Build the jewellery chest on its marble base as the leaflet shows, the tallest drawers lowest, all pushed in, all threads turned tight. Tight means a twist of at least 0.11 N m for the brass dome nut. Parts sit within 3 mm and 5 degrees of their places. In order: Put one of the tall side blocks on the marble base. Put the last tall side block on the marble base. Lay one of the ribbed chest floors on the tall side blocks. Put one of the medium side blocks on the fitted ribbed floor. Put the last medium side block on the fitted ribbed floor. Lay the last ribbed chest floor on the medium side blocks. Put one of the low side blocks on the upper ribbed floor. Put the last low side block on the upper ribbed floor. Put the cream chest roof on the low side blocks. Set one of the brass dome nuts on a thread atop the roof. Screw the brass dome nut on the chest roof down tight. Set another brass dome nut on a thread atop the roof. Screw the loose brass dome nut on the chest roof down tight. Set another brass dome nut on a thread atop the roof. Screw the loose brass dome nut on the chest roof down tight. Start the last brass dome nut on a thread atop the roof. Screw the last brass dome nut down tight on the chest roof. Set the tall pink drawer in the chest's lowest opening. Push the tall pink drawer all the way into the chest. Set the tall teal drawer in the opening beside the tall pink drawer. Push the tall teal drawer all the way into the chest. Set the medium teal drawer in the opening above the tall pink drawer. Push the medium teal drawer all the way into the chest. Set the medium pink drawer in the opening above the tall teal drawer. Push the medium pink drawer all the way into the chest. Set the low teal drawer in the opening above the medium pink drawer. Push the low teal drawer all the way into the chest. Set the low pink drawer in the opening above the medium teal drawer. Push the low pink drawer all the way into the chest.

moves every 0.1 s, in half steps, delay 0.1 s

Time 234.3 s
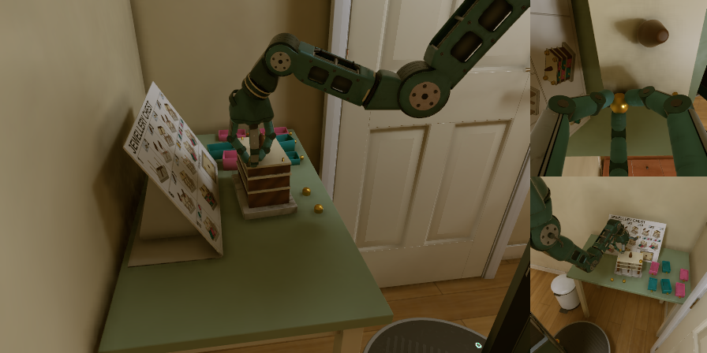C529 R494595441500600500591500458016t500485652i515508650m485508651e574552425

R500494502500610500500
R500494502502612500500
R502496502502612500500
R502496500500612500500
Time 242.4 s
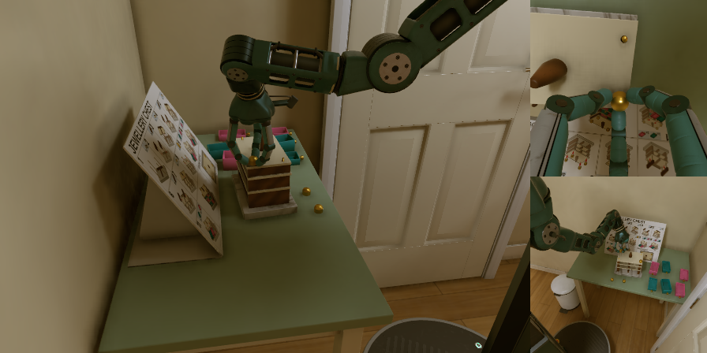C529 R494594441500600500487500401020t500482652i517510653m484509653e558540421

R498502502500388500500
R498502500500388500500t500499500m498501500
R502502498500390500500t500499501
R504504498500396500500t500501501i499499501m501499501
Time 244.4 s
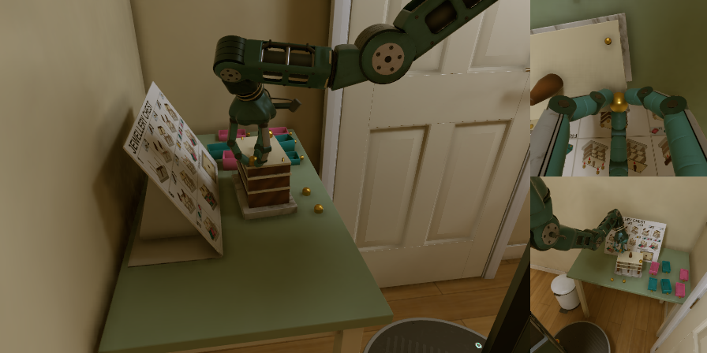C529 R494595441500600500458500409018t500484653i515509653m485509653e553535422

R502496502500392500500t500498499i501501499m498501500
R500498502502388500500t500496499i502501499m497502500
R498500500500388500500t500497500i502501499
R498502500500388500500
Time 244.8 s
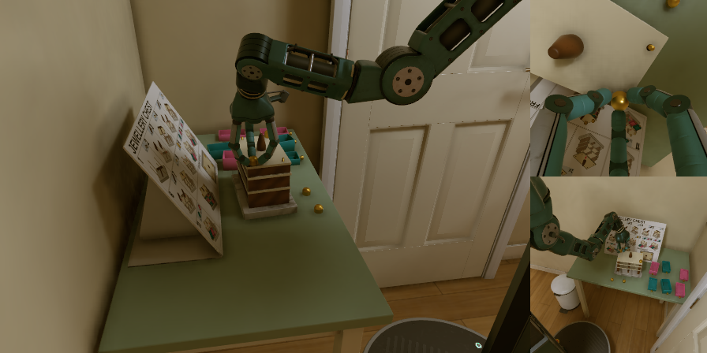C529 R494594441500600500528500404023t500481652i517510652m482510653e564545422

R502504498500388500500t500499500
R504504498500396502500t500502500i498499500m504498499
R504502500500434502500t500505500i497498500m505497499
hold
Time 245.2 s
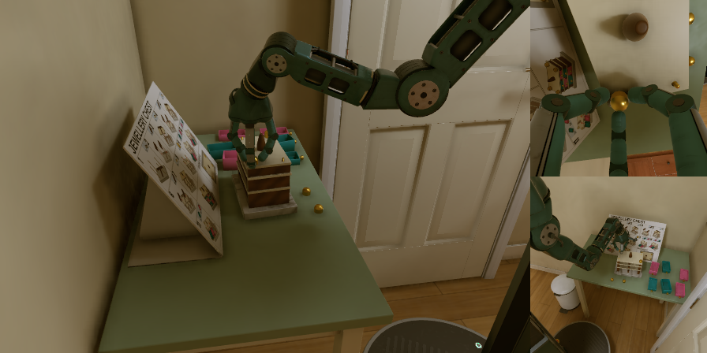C529 R494595440501600500588499453026t500479652i518511652m481511653e573551425

Rt500505500i497498500m504498500
R500502500500508500500t500499500i497498501m499500500
R500500502500546500500t500501499i501500500m501499499
R498498502500588498500t500506497i494497497m507496496
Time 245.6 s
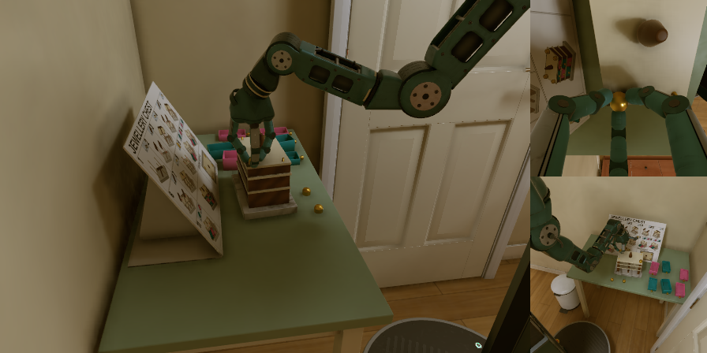C529 R494595441500600500592500461019t500483653i516509653m484509653e574552425

R498496502500608500500t500511495i490494493m513492493
R498496502500612500500t500514494i485491491m518490490
R500496502502612500500
R500496502502612500500
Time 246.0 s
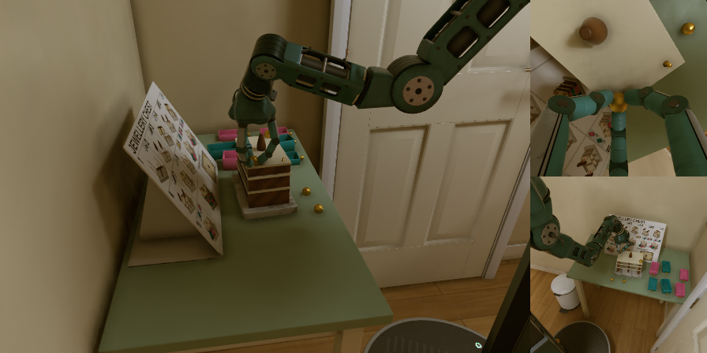C529 R494595441500600499544499410016t500484652i514508651m485509652e567548422

R500498500500612500500
R498498498500604500500t500509496i489494495m513493494
R498498500500566498500t500503498i496498498m504497498
R500498500500518498500t500499500i501500500m499500500
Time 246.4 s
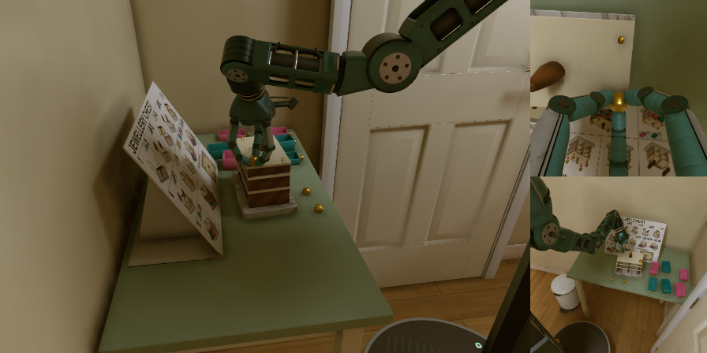C529 R494595441499600500467500406016t500484652i514508651m485509652e555537422

R500496502500460500500t500499500m499501500
R500496504498412500500t500499500i501501500m498501500
R502496502498390500500t500498500i501501500m498501500
R500498502500388500500t500498500i501501499m498501500
